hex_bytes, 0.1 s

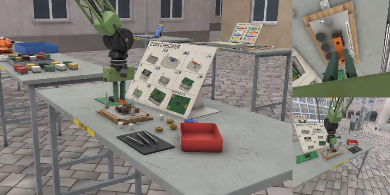R -104 339 1301, 0 100 0, -85 0 -53, 17. Base. Camera 1245, 0 24 97, 100 0 0

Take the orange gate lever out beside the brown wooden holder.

8AA7BE76D800800800EA1800800800
